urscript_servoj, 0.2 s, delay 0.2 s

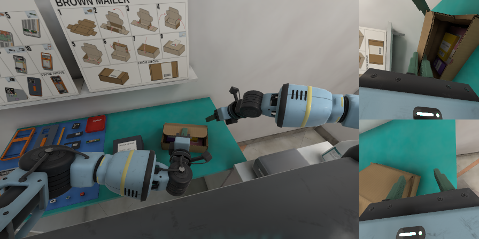R joints 91 61 -102 106 60 -38 53, 523 -279 110, 50 27 -82, 17 -96 -22, 70. L joints 77 4 -109 102 -17 -83 12, 452 -115 145, 91 -33 -25, -24 8 -97, 8. Torso joints 494. Base. Head -13 49. Camera 121 -18 615, 64 -15 -75, -22 -97 0
servoj([1.5872, 1.0672, -1.7748, 1.8548, 1.0412, -0.6717, 0.9186]) # right
rq_move(92) # right
servoj([1.3450, 0.0681, -1.8994, 1.7775, -0.2967, -1.4466, 0.2098]) # left
rq_move(236) # left
set_torso([0.494])
set_base([0.000, 0.000, 0.0000])
set_head([-0.2255, 0.8502])

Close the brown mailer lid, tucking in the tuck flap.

servoj([1.5261, 0.8393, -1.7207, 1.4689, 1.6975, -0.5462, 0.1286]) # right
rq_move(113) # right
servoj([1.3457, 0.0686, -1.8985, 1.7773, -0.2940, -1.4450, 0.2095]) # left
rq_move(235) # left
